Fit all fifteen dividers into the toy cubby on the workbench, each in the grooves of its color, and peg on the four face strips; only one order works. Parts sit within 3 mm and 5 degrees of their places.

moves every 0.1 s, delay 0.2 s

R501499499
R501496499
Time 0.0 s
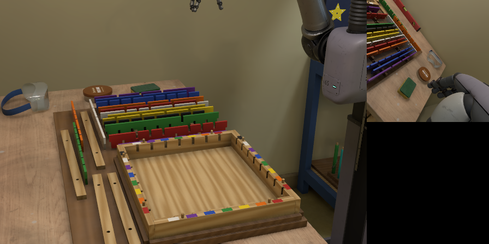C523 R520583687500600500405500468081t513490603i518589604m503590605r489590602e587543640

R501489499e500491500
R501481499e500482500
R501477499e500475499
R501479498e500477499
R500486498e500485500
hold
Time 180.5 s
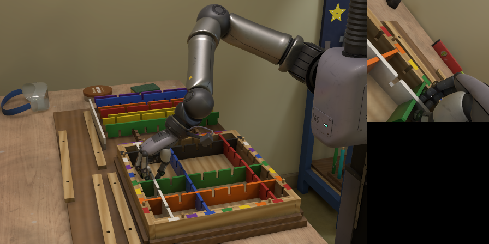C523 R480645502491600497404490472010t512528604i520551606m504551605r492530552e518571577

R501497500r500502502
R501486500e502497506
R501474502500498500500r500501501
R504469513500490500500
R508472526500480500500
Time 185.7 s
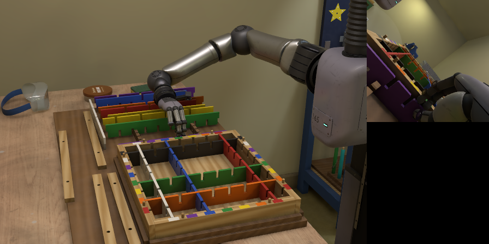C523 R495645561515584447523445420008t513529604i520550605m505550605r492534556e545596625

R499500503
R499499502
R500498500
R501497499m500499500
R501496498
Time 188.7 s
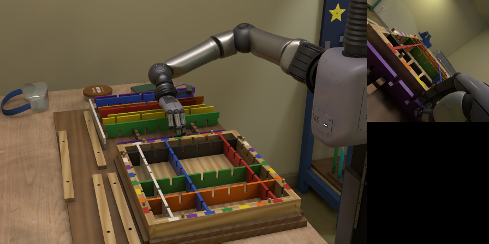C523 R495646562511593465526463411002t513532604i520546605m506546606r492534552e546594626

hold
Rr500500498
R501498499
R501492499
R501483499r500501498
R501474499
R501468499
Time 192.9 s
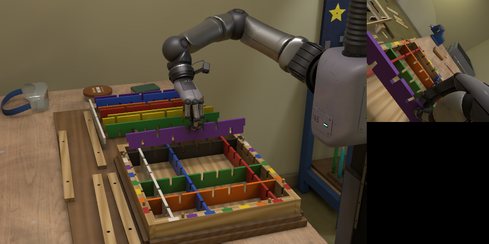C523 R506627529500600491534492406001t513532604i519546605m507545606r492532550e536579615

hold
hold
hold
hold
R500504498
R500508498501499501500
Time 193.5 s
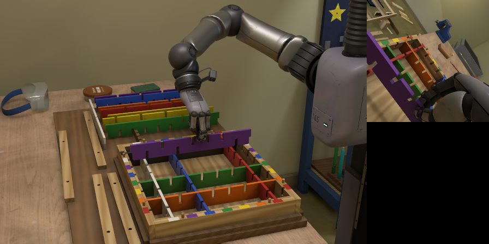C523 R508630525498600494534495406001t513532604i519546605m507545606r492532550e533578612

R500511499
R501511499
R501512499
R501513499
R501510499
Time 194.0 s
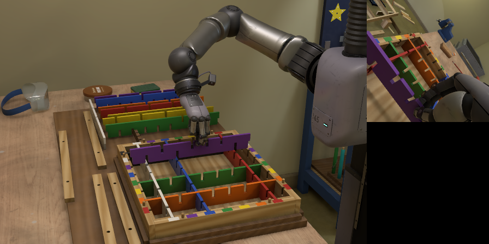C523 R507633524497600495535496406001t513532604i519546605m507545606r492532550e532579612

hold
hold
hold
hold
R501502501
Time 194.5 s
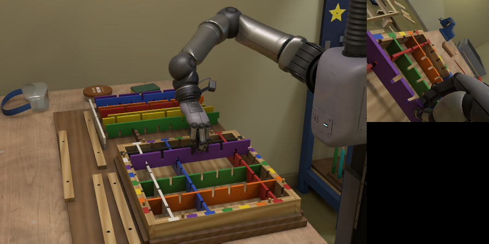C523 R507637524497600495535496406001t513532604i519546605m507545605r492532550e532579611

R501504502
R500506502500501500500
R500507501
R501506499
R502505498
R502503497
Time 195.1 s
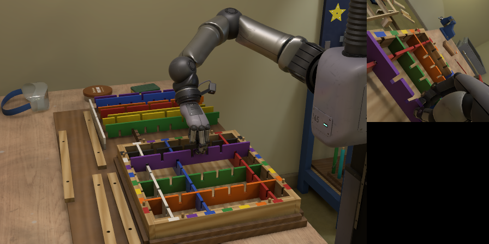C523 R507639525497600494534496406001t513532604i519546605m507545605r492532550e532580612

R502503497
R502503497
R501503497
R500503498500499501500
R499501499
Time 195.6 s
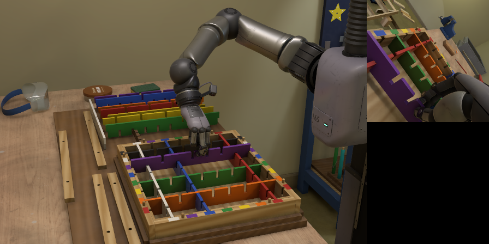C523 R508640524497600494534496406001t513533604i519546605m507545606r492532550e531580611

R499500501
hold
hold
hold
R500500500
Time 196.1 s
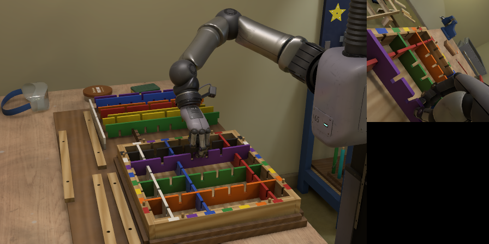C523 R507640525496600494535496406001t513533604i519546605m507545606r492532550e531580611

R501502500
R501504500
R501506499
R501506499
R501506499
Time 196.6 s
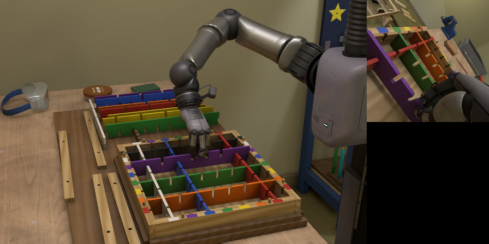C523 R507642525496600494535496406001t513533604i519546605m507545606r492532550e531581611

R501506499
R500505499
R500504499500500499500
hold
hold
